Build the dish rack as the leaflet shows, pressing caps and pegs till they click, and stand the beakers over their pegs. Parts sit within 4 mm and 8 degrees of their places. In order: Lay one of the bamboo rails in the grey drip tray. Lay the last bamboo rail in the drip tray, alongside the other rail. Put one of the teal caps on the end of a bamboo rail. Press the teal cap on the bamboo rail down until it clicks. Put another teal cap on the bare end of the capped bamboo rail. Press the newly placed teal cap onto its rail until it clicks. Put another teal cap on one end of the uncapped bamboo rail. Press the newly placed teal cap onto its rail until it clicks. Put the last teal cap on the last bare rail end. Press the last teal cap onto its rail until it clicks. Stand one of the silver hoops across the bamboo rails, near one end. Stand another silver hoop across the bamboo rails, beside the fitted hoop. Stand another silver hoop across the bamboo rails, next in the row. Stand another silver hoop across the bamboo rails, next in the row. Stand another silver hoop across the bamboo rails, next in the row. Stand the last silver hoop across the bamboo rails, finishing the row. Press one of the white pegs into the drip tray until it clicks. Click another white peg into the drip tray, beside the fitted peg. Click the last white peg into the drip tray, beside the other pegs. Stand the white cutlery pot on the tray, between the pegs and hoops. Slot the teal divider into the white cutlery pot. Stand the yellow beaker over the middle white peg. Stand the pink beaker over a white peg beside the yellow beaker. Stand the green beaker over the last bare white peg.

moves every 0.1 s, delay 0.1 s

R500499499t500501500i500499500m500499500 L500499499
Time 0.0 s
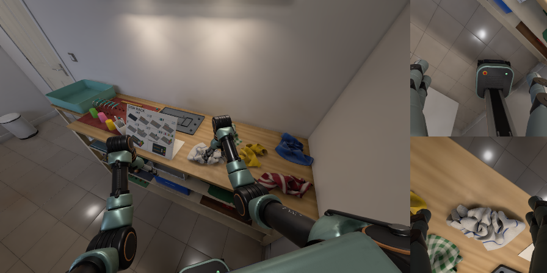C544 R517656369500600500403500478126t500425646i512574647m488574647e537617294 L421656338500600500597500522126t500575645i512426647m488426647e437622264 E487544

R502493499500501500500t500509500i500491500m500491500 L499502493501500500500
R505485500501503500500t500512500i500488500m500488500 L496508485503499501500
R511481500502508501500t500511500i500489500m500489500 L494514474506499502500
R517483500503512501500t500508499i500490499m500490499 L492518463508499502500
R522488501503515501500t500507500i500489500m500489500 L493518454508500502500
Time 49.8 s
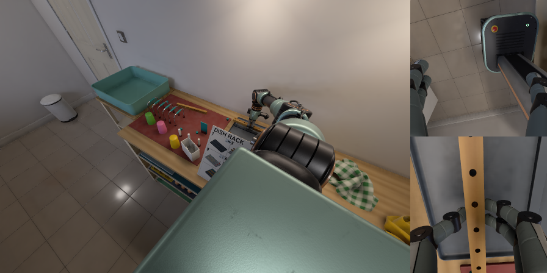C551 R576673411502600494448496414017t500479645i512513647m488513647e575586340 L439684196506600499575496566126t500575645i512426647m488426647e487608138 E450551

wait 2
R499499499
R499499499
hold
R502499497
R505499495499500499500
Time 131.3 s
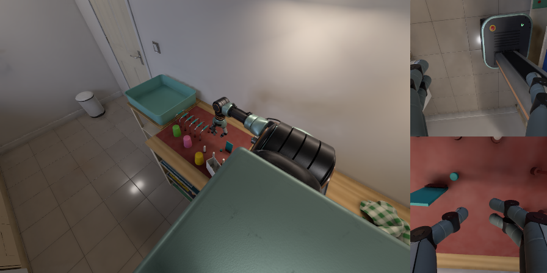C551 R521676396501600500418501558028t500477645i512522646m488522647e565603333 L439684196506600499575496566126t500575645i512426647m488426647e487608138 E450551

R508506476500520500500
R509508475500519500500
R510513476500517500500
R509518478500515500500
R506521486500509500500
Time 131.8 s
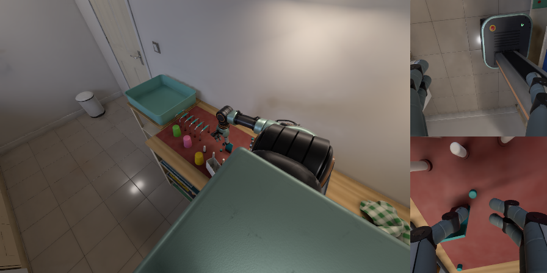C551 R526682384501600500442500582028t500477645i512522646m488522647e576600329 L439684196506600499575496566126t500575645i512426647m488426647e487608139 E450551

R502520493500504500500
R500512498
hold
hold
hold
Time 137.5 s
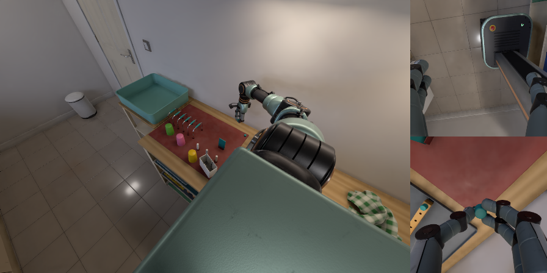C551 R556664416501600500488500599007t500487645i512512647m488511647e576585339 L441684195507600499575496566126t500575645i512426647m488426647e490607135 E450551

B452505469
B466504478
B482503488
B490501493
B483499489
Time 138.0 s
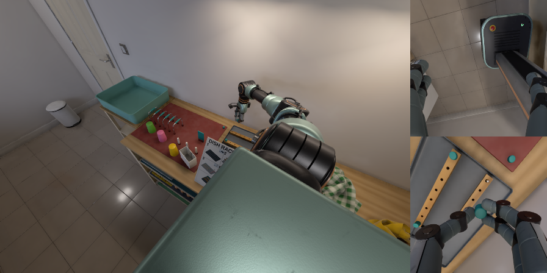C550 R553662418500600501488499599007t500487645i512512647m488511647e569586344 L438684198506600500575496566126t500575645i512426647m488426647e484609141 E450551

B467499480
B454499473
B447499470
B448499470
B457499475
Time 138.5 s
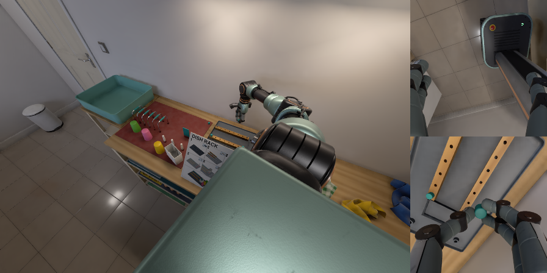C551 R555663416500600500488500599007t500487645i512512647m488511647e569585343 L440684195506600499575496566126t500575645i512426647m488426647e485607139 E450551

B473499484
B489500493
hold
hold
hold
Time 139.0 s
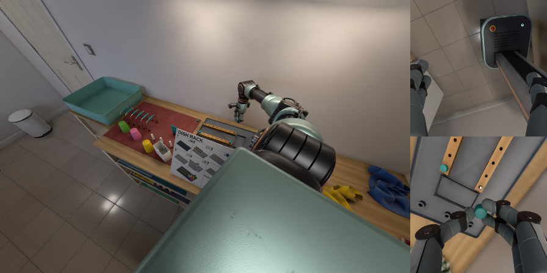C551 R554663417500600500488500599007t500487645i512512647m488511647e572586341 L439684197506600499575496566126t500575645i512426647m488426647e487609138 E450551

hold
hold
hold
hold
hold
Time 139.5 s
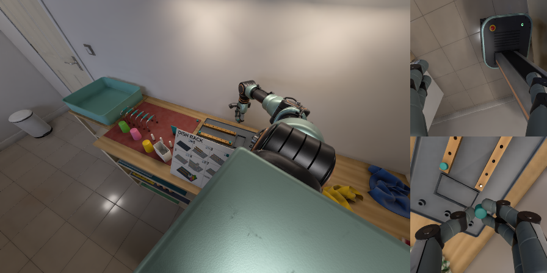C551 R554663417500600501488499599007t500487645i512512647m488511647e571586342 L439684196506600500575496566126t500575645i512426647m488426647e486608139 E450551

hold
hold
R501501498 L501502498
R501507498e500509500 L501508498e500509500
R500515498e501517500 L500517499e500518500
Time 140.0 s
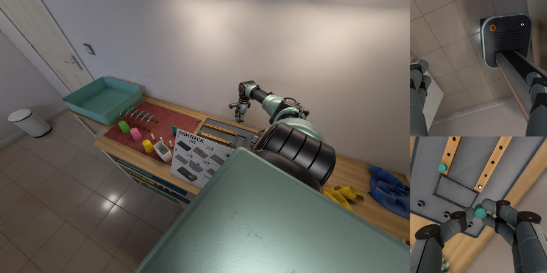C551 R555663417500600500488500599007t500487645i512512647m488511647e572586341 L439684196506600499575496566126t500575645i512426647m488426647e487608138 E450551

R499522499e499523500 L499524499e500523501
R499524500e497524500 L499525499e501522502
R499524499e498524500 L499524499e501522502
R500521499e500522500 L500522499e501522501
R500518499e501520500 L500520499e500521500
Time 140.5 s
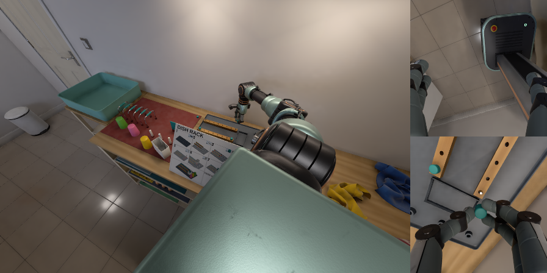C551 R555665417500600500488500599007t500487645i512512647m488511647e571586341 L439686196506600499575496566126t500575645i512426647m488426647e487607139 E450551

R500516498e501519500 L500518499e500520499
R500512498e504515500 L500513499e499518497
R500504499
hold
hold
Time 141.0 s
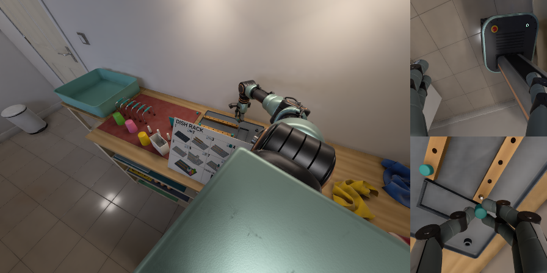C551 R555663417500600500488500599007t500487645i512512647m488511647e573586341 L439684196506600500575496566126t500575645i512426647m488426647e487608138 E450551

hold
hold
R498503500
R496508501
R496513500
R498514500
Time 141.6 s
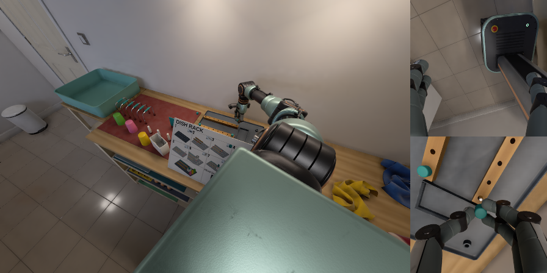C551 R554665417500600500488500599007t500487645i512512647m488511647e570588342 L439684196506600499575496566126t500575645i512426647m488426647e487608139 E450551

R499509499
hold
hold
hold
hold
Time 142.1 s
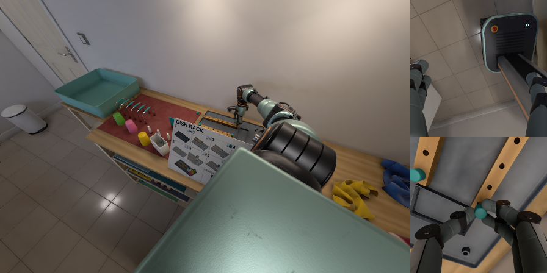C551 R553669417500600500488500599007t500487645i512512647m488511647e568590341 L439684196506600499575496566126t500575645i512426647m488426647e487608138 E450551

R501502499
R501506499
R500507499
R499506499
R500506498
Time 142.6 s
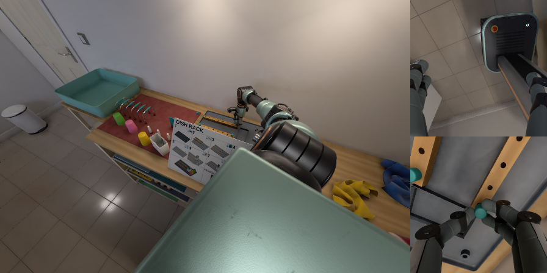C551 R554672418500600500488500599007t500487645i512512647m488511647e566592342 L439684196506600499575496566126t500575645i512426647m488426647e487608138 E450551

R500505498
R500503499
hold
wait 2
Rt500503499i500497499m500497499
Rt500499500i500499500m500499500
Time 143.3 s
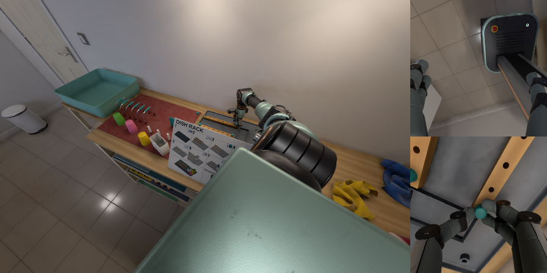C551 R554674417500600500488500599007t500488645i512512647m488511647e565593342 L439684196506600499575496566126t500575645i512426647m488426647e487608138 E450551

Rt500498500i500502500m500502500
Rt500497500i500503500m500503500
Rt500497500i500504500m500504500
Rt500495500i500506500m500507500
Ri500504500
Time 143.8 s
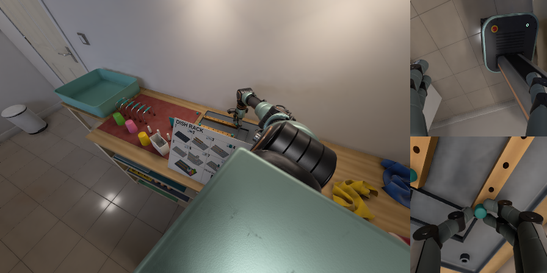C551 R554674417500600500488500599013t500484646i512515647m488514647e565593342 L439684196506600499575496566126t500575645i512426647m488426647e487608138 E450551

Rm500504500
hold
hold
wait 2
R500492499
R500486500
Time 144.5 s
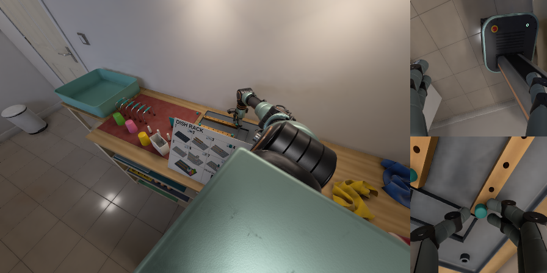C551 R554674417500600500488500599021t500480646i512519647m488519647e565593342 L439684196506600499575496566126t500575645i512426647m488426647e487608138 E450551

R499486505
R499491510
R498497513
R498500512
R497504506
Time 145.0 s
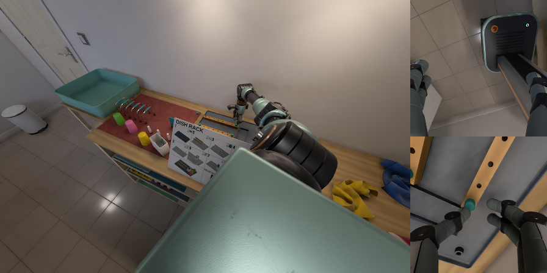C551 R554670422500600500488500599021t500480646i512519647m488519647e560591345 L439684196506600499575496566126t500575645i512426647m488426647e487608139 E450551

R499506502
R500507499500500500500
R500509498
Rt500498501
hold
